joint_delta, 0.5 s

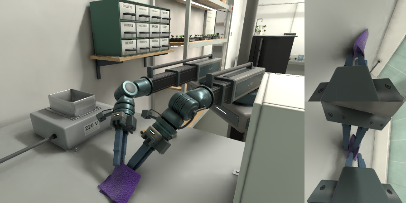R joints -38 146 153 42 -52 -126, 645 446 45, 17 79 -59, 43 48 76, 14. L joints 31 37 37 17 -46 90, 623 462 23, 71 18 -68, 50 55 67, 14. Torso joints 547. Camera 637 864 378, -19 -92 -35, -98 21 0

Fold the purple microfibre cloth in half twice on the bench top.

R503491491518514478499 L493490490491526500501
